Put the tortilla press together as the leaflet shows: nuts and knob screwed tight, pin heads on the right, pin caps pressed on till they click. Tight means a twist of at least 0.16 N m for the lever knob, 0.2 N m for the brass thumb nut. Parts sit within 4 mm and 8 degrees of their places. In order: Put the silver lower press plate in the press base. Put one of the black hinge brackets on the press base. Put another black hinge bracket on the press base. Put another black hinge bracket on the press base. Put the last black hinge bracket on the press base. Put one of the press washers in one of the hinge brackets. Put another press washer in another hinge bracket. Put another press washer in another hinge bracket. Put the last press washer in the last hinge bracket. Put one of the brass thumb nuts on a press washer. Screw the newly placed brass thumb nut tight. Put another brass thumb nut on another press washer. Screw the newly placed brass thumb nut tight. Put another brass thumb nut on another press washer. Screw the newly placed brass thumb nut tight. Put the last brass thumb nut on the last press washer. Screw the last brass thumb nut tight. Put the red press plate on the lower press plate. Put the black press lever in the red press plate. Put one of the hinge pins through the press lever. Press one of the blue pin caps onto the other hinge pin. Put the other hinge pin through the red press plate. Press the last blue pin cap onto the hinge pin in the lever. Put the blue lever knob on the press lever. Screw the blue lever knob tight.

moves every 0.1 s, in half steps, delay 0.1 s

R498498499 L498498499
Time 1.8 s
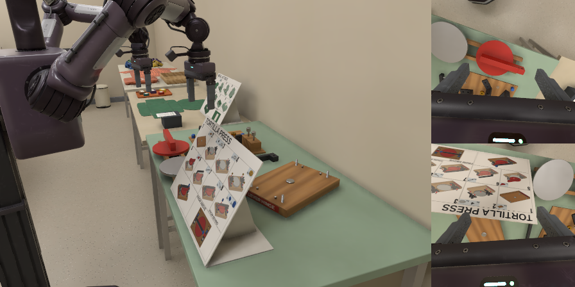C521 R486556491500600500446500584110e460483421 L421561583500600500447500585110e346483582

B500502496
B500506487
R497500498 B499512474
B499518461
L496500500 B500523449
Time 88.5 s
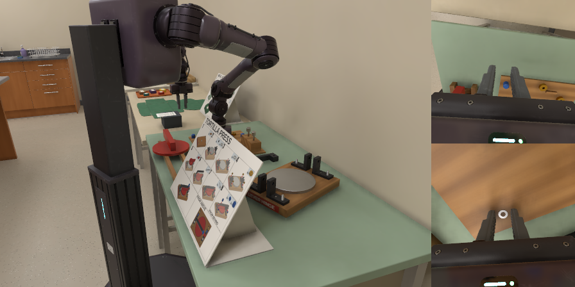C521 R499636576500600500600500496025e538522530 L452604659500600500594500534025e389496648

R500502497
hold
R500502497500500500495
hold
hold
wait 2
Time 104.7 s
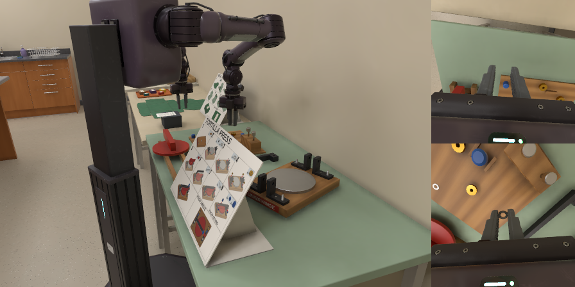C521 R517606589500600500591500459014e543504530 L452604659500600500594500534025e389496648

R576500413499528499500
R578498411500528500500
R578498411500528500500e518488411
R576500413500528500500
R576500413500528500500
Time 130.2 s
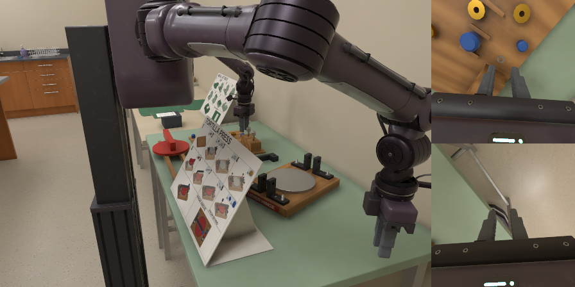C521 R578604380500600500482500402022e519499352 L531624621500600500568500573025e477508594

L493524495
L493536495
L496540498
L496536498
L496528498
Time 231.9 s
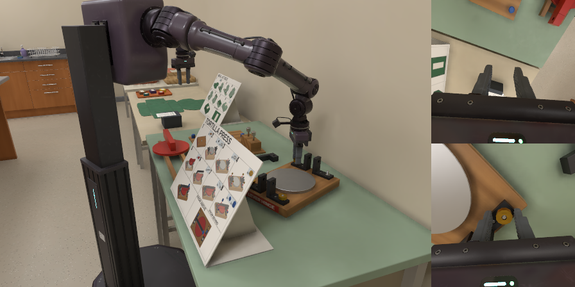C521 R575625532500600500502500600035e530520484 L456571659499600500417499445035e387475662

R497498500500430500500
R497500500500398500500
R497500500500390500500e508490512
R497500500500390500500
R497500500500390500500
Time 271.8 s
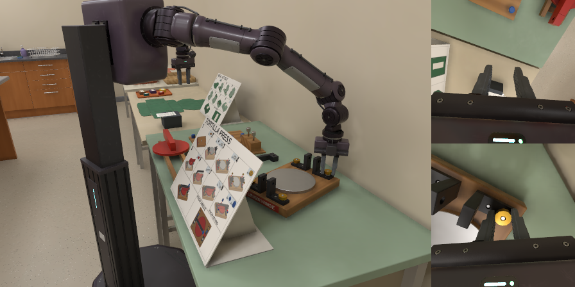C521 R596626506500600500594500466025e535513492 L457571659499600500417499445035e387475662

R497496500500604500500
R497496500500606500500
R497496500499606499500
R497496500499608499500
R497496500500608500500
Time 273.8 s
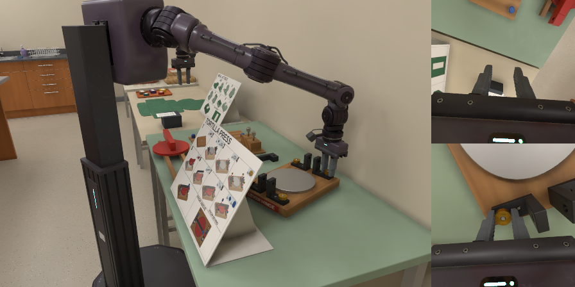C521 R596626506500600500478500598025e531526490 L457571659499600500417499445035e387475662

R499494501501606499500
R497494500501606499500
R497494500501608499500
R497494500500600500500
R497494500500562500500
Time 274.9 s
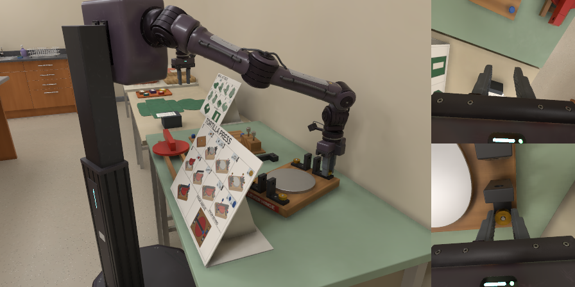C521 R596626506500600500577500564025e529530490 L457571659499600500417499445035e387475662

hold
R494498500500490500500
R494498500500450500500
R494498500500408500500
R496496499499390499500
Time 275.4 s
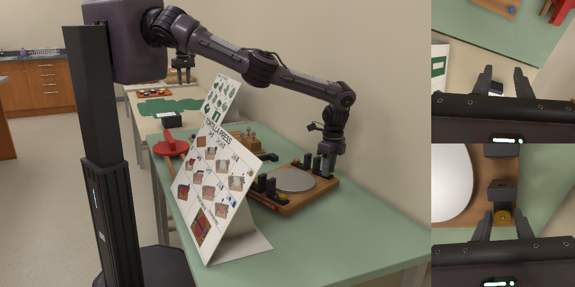C521 R597626506500600500558500581035e530529491 L457571659499600500417499445035e387475662

R496496499499386499500
R494496500500386500500
R494498500500386500500
R496496502501386499500e510484507
R494496500500386500500
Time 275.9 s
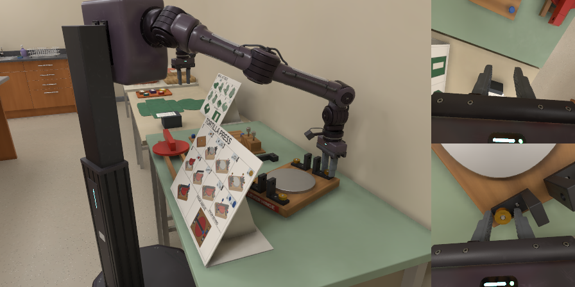C521 R597626506500600500465500594035e530527490 L457571659499600500417499445035e387475662

R496496499500386500500
R494498500500386500500
R497498500501386499500
R497498500501386499500
R496496499500386500500
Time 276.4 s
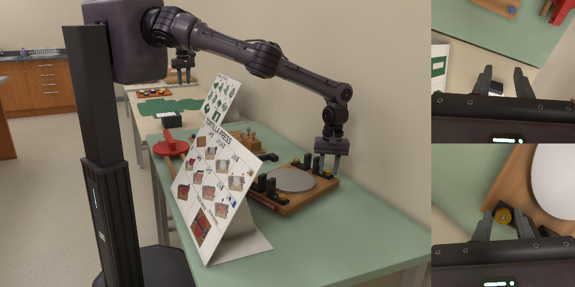C521 R596626506500600500401500512035e532523490 L457571659499600500417499445035e387475662

R494496500499386499500
R496496502500386497500
R496496499501386499500
R496498499500386500500
R497498500500386500500
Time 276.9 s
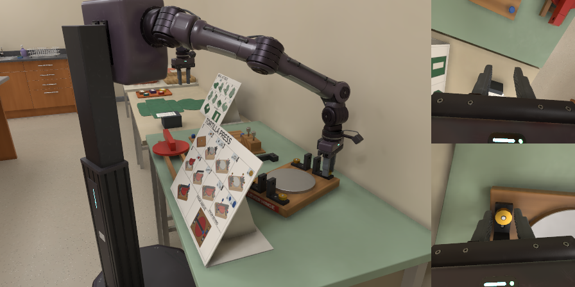C521 R596626506500600500453500412035e533519490 L457571659499600500417499445035e387475662

R496496502500386500500
R496496502500386500500
R496498499501386499500e508482510
R496498499501386499500
R496496499500386500500
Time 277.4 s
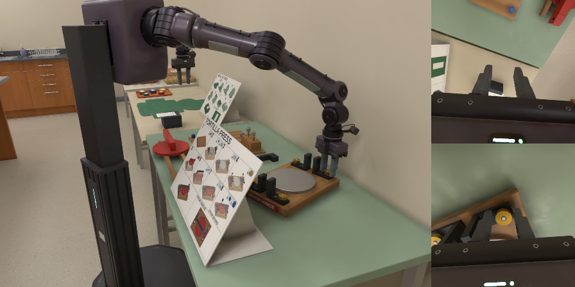C521 R596626507500600500547500412035e534515491 L457571659499600500417499445035e387475662

R496496502500394500465
R496496502501436499500
R497498500500478500500
hold
hold
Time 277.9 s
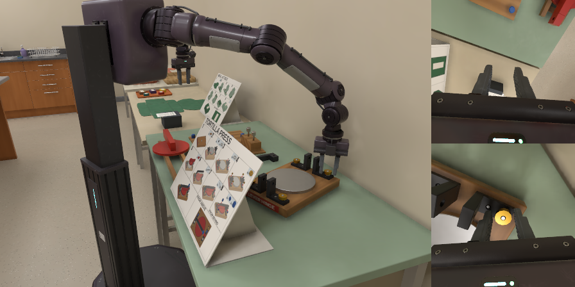C521 R596626507500600500594500466034e535513493 L457571659499600500417499445035e387475662

R496496499
R496496499500510497500
R496496499499550499500
R496496499500592500500
R496496499500612500500
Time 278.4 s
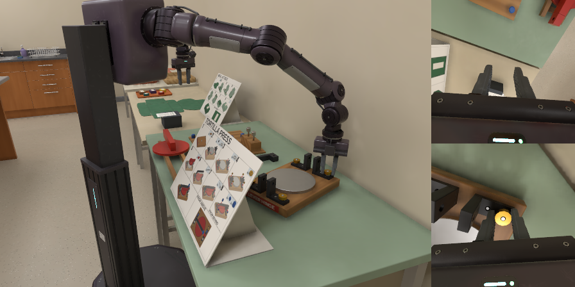C521 R596626507500600500587500451025e535513492 L457571659499600500417499445035e387475662

R496496499500616500500
R494496500500616500500
R494496500500616500500
R494496500500616500500
R494496500500614500500
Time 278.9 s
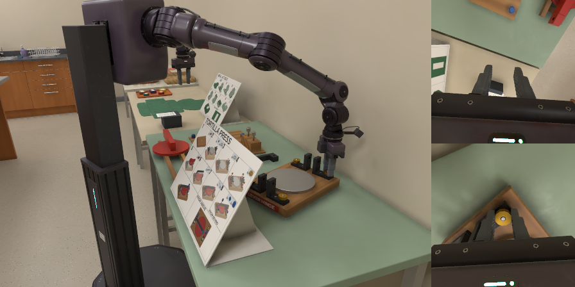C521 R597626506500600500486500401025e533518490 L457571659499600500417499445035e387475662

R494496500500614500500
R496496502500616500500
R495496503500616500500
R495496503500616500500
R496496502500616500500
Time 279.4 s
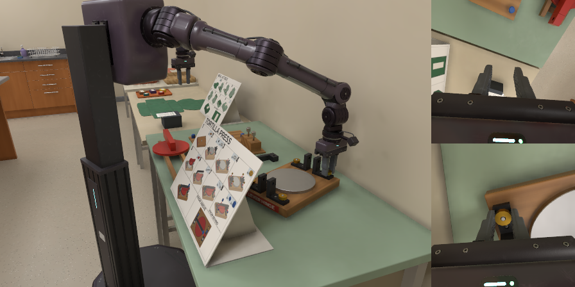C521 R596626506500600500405500468025e532522489 L457571659499600500417499445035e387475662

R497496503501616501500
R497496503501616501500
R497496503500614500500
R497496503500614500500
R497496503501616499500e502508507
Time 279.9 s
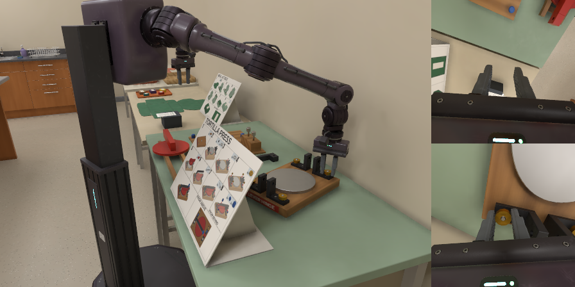C521 R596626506500600500428500570025e531526490 L457571659499600500417499445035e387475662

R499494501501616499500
R499494501501616499500
R499494501500616500500
R499494501500616500500
R499494501499616499500
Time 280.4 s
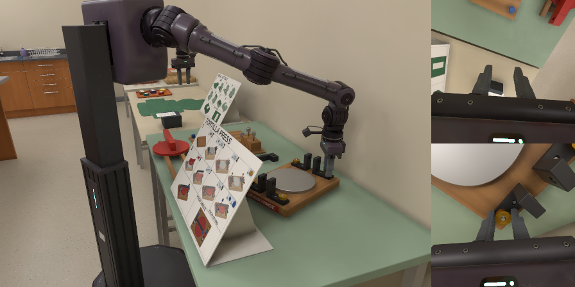C521 R596626506499600500519500598025e530528491 L457571659499600500417499445035e387475662

R500494500499606499500
R499494499499566499500
R499494499500524497500
hold
hold
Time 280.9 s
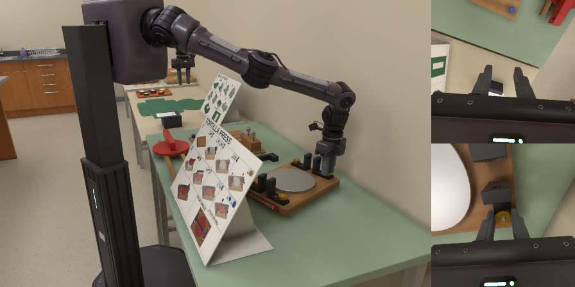C521 R596626506500600500581500559025e529530490 L457571659499600500417499445035e387475662

R499494499500500500510
hold
hold
hold
hold
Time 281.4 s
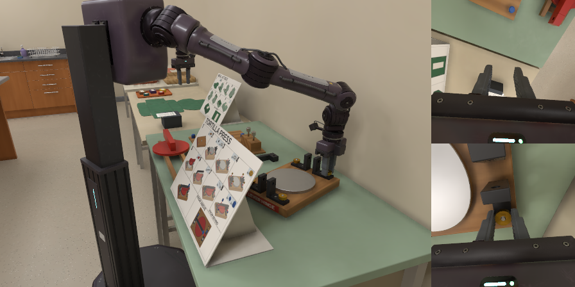C521 R596626506499600500581500559035e529530491 L457571659499600500417499445035e387475662

hold
R494498500500492497500
R494498500500452497500
R494496500500410500500
R496496502500390500500
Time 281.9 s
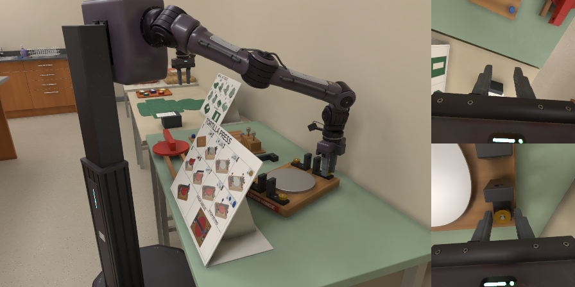C521 R596626506500600500564500577035e529529490 L457571659499600500417499445035e387475662

R496496502500388500500
R496496499500388500500
R496496499500388500500e508484510
R494498500501388499500
R494496500501388499500
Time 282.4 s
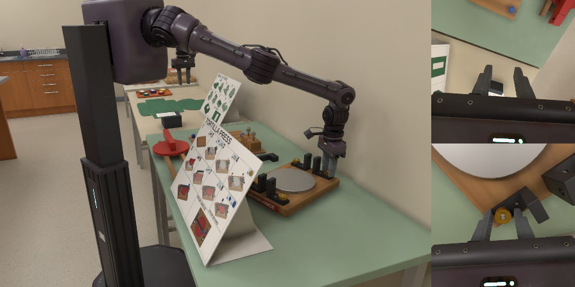C521 R596626506500600500463500593035e531525490 L457571659499600500417499445035e387475662

R496496499499388499500
R496496499499388499500
R496498502500388500500
R496498502500388500500
R494498500500388500500
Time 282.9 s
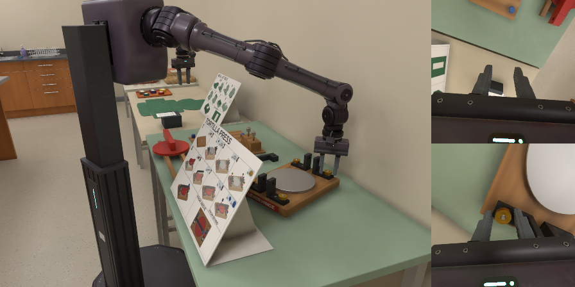C521 R596626506500600500401500512035e532523490 L457571659499600500417499445035e387475662

R496496499501388499500
R497496500501388499500
R496496499500388500500
R497496500500388500500
R497498500500388497500
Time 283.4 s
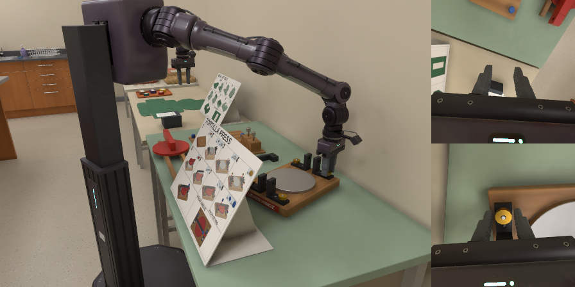C521 R596626506499600500442500419035e533520491 L457571659499600500417499445035e387475662

R494498500501388499500e506482505
R496496499500388500500
R497496500500388500500
R496498502500396500465
R496498502501436499500
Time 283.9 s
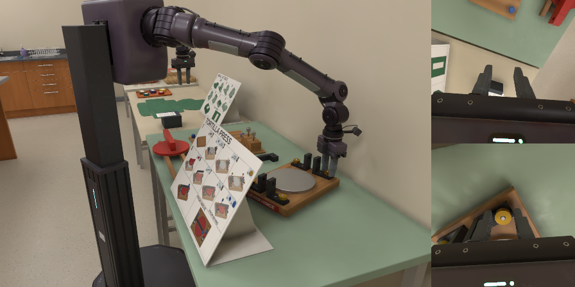C521 R596626506500600500543500410035e534515492 L457571659499600500417499445035e387475662

R494496500501478499500
hold
R497496500500500500500
hold
R497496500500508500500
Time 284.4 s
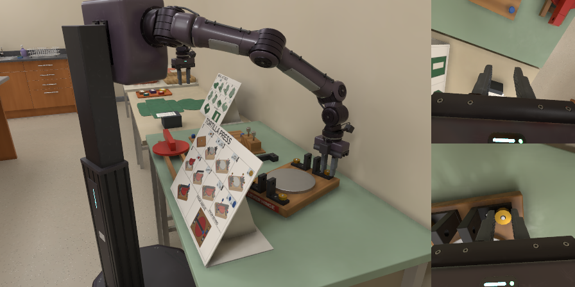C521 R596626506500600500559500419025e534515491 L457571658499600500417499445035e387475662

R497498500500546500500
R497496500500586500500
R497496500500604500500
R497496500500608500500
R497496500500608500500
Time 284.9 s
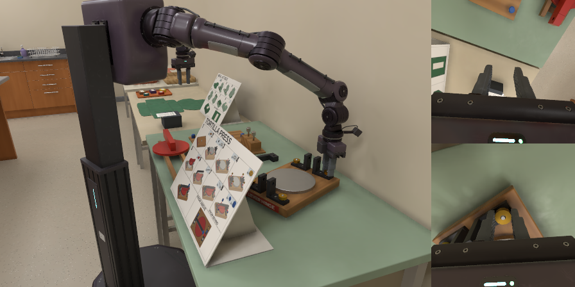C521 R596626506500600501499501400025e533517490 L457571659499600500417499445035e387475662

R497496500500608500500
R497496500499608501500
R497496500499608501500
R497496500500610500500
R497496500500610500500
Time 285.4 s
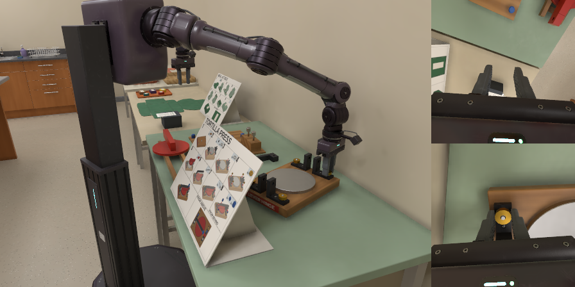C521 R596626506500600500414500449025e532521490 L457571659499600500417499445035e387475662

R497496500500608500500
R497496500500608500500
R497496500500608500500
R497496500500608500500
R497496500500608500500
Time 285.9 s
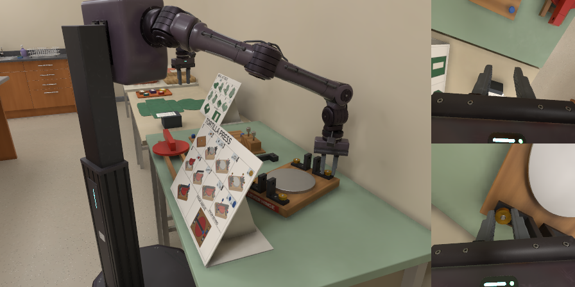C521 R596626506500600500408500538025e531524490 L457571659499600500417499445035e387475662

R497496500500608500500
R497496500500608500500
R497496500500610500500e502504513
R497496500500610500500
R497496500500602500500
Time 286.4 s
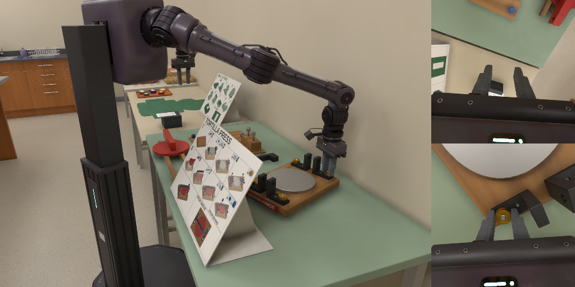C521 R596626506500600500485500599025e530527490 L457571659499600500417499445035e387475662

R494496500500566500500
hold
hold
hold
hold
R493496502
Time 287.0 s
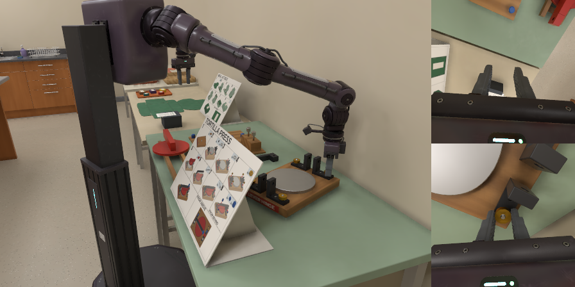C521 R597626506500600500533500594025e530528490 L457571659499600500417499445035e387475662

R492494503
R490494505
hold
hold
R493494502500500500500
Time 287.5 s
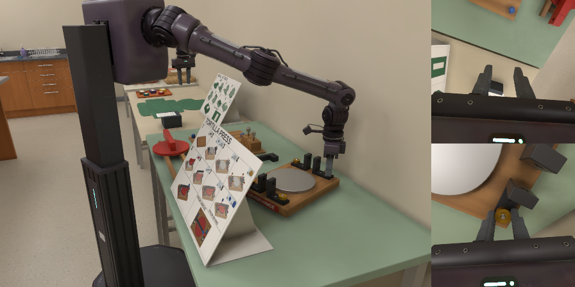C521 R597626506500600500533500594025e530527489 L457571658499600500417499445035e387475662

hold
hold
hold
R494496500
hold
hold
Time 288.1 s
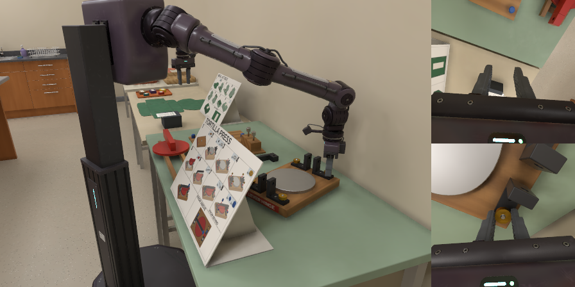C521 R597626506500600500533500594025e530528490 L457571659499600500417499445035e387475662

hold
hold
R494496500500500500510
hold
hold
hold
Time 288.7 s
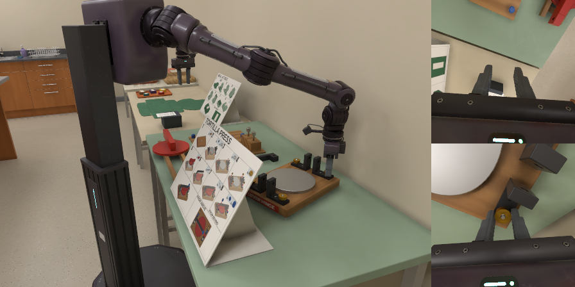C521 R597626506500600500533500594035e530528490 L457571659499600500417499445035e387475662

hold
hold
R494496500500488500500
R492496503500460500500
R492496503500438500500
R493496502500432500500
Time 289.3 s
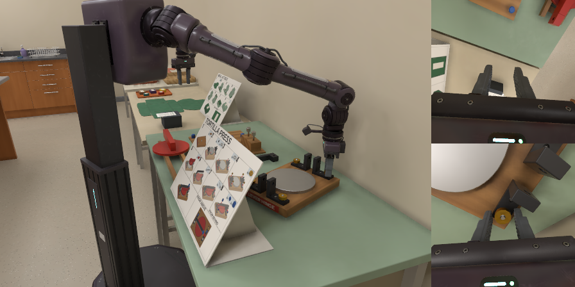C521 R596626507500600500520500598035e530527490 L457571659499600500417499445035e387475662

R494496500501446499465
R496496499501472499500
hold
hold
hold
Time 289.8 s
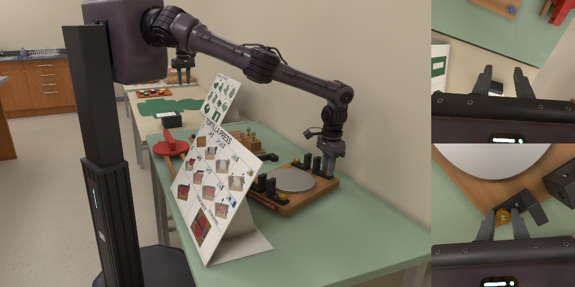C521 R596626506500600500481500598025e530526488 L457571659499600500417499445035e387475662

hold
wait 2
R495496503500530500500
R495496503500560500500
R495496503501572501500
R495496503501572501500
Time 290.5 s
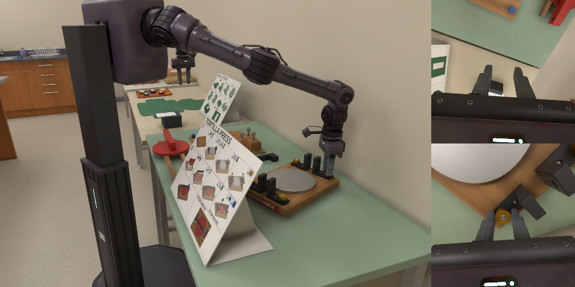C521 R596626506500600500515500599026e530527489 L457571659499600500417499445035e387475662

R495496503500572500500
R495496503501566499500
R496498502501542499500
R496498502500518500500
hold
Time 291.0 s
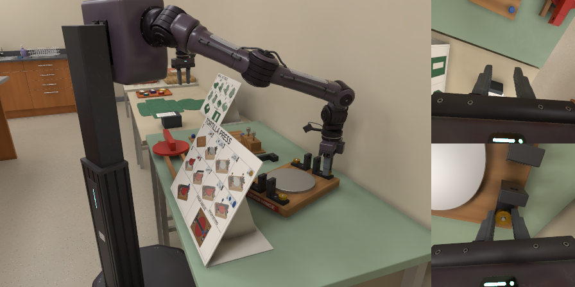C521 R596626507500600500555500583026e529529489 L456571659499600500417499445035e387475662

hold
R496498502500502500510
R496498502500502500509
hold
hold
R496496499
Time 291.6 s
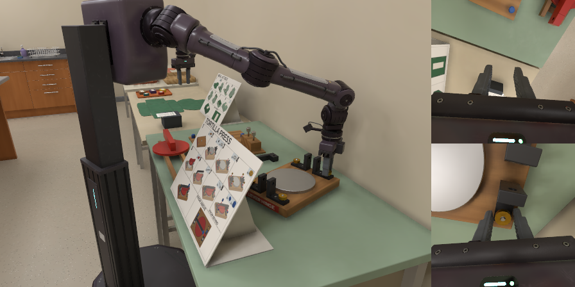C521 R596626507500600500556500583036e529529490 L457571659499600500417499445035e387475662

hold
hold
hold
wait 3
R496478499
R496458499
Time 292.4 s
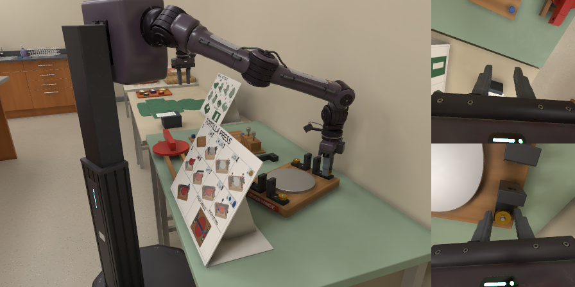C521 R596625507500600500556500583035e529528488 L457571659499600500417499445035e387475662

R496450499
R494456500
R494472497
hold
hold
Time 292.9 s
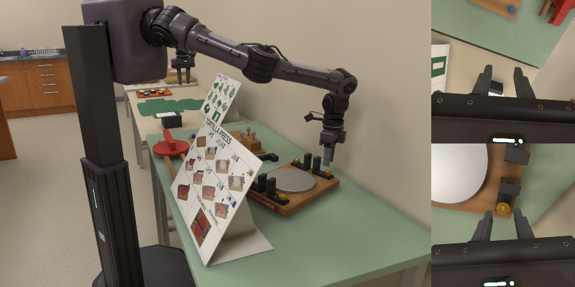C521 R596615507500600500556500583035e529525484 L456571659499600500417499445035e387475662

R496498502
hold
hold
R496496502
R497494506500498497500
R502490515498492496500
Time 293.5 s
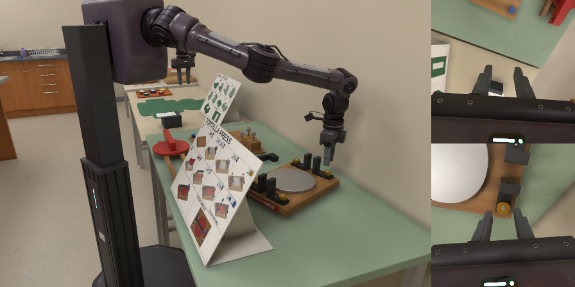C521 R596615507500600500556500583035e529525484 L457571659499600500417499445035e387475662

R506484527497486495500e506492511
R506480541497480492500e508488510
R508474551495474488500e509488508
R506470562494470486500e509488511
R501466571494466486500e508484510
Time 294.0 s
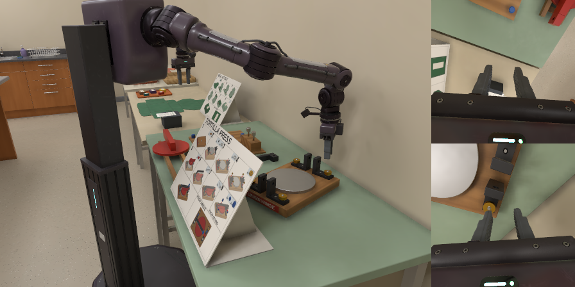C521 R598611517508600497540499592035e530521485 L457571659499600500417499445035e387475662

R496464580493460483500e509484511
R486462584492458482500e508484510
R475462588492456482500e509484511
R464464591495454482500e509482508
R450466592495452482500e507480507
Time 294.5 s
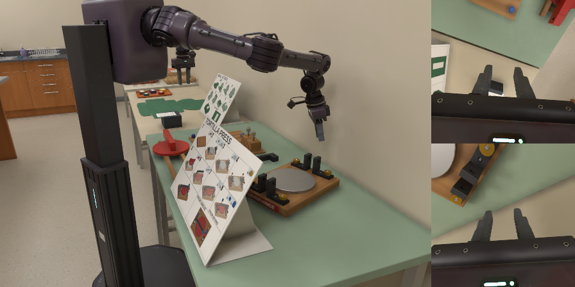C521 R595601540526597497502502600035e532516485 L457571659499600500417499445035e387475662

R437468586493450483500e507478507
R424472579495450485500e507476507
R412478571496452486500e506480503
R400480564498454487500e504482504
R394482553498456490500e504482504
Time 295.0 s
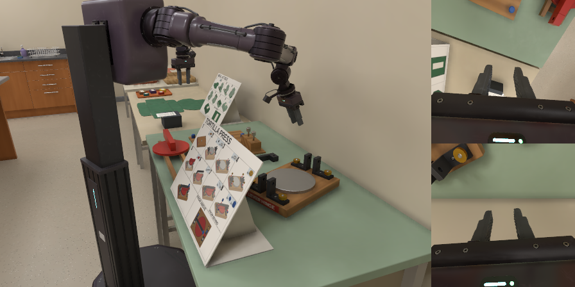C521 R577595561538592507461509592035e533511485 L456571659499600500417499445035e387475662

R390486539500458492500e502478504
R388488529500460494500e503480500
R390488517500462494500e500488497
R394490510500466497500e501486501
R402490504501472499500e501486501
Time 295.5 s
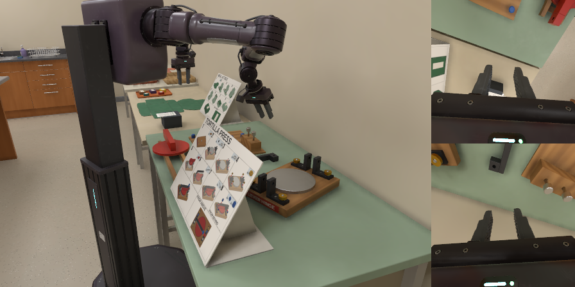C521 R547591570540589522430514570035e533506484 L456571659499600500417499445035e387475662

R414490500503476500500e500490497
R425492494501480501500e500492497
R437492492501484501500e497492500
R452492494501488501500e501490501
R469494496500492500500
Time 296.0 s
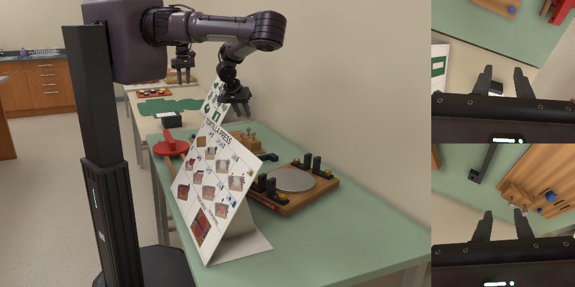C521 R524588569534588532416514552035e533502483 L456571659499600500417499445035e388475662

R484498497499494501500
hold
R499498499500500500500
hold
hold
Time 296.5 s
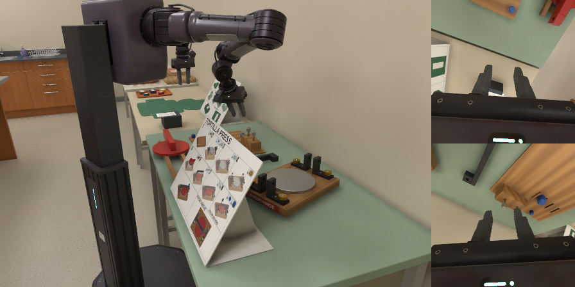C521 R521588569533589533414513549035e533502483 L456571659499600500417499445035e388475662

hold
hold
R500500497
R500502497
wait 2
R497500500500500500510
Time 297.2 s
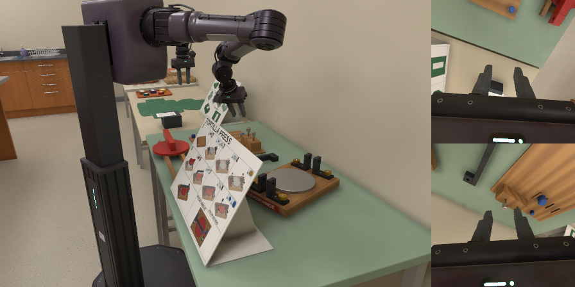C521 R521588569533589533414513549035e533502482 L456571659499600500417499445035e388475662

R482504505
R464510510497496500500
R437520522492488500500
R412530529485480502500
R397534534478472504500e519520665
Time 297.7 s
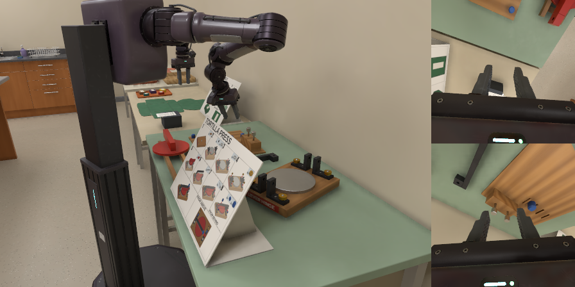C521 R508593573529591530410515540045e538505501 L457571659499600500417499445035e388475662

R390536536475468507500e498518670
R387536536475466507500e482506667
R387536533476464508500e463490658
R388536532478462510500e451496636
R387536533478462513500
